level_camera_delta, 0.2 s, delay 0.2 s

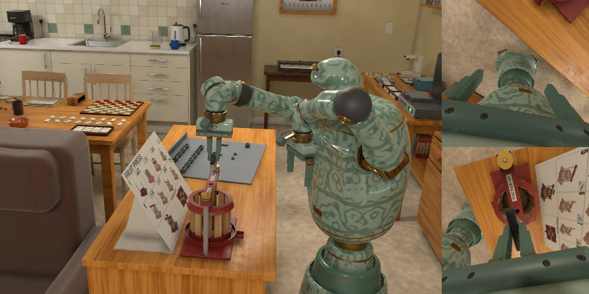R -13 538 1363, -2 100 1, -99 -2 11, 13. L 263 605 1381, 0 100 0, -32 0 95, 110. Base. Camera 832, 1 35 94, 100 -2 0

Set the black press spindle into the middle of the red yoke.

R498517497499500500488 L500500500
